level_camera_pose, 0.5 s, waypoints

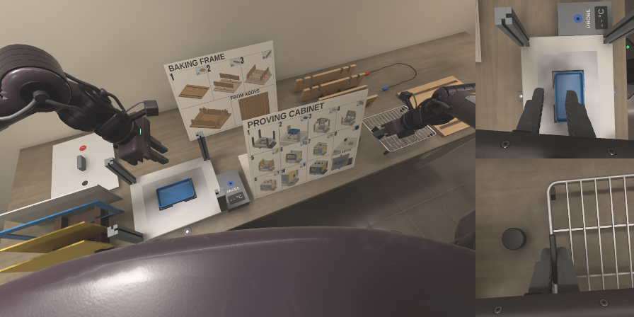R 562 622 469, -13 94 32, 93 1 36, 6. L -205 452 268, 32 94 9, 24 1 -97, 25. Base. Head -6 60. Camera 687, 0 87 49, 100 0 0
R640656367487594532593501536006 L449613317532594509524501403025 B500500500 E500500

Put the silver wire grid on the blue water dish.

R625612373489594533595500532000
